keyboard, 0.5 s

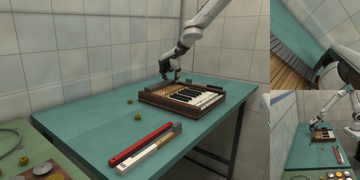R 190 277 1012, 16 97 16, -71 1 70, 21, tips 21 36 177, 21 94 178, 10 62 93, -14 60 83, -31 58 75. Base. Camera 350, 0 31 95, 100 1 0

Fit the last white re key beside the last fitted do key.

> r1 z8 thumb 0 -8 0 index 0 9 0 middle 0 0 2 ring 0 -1 2
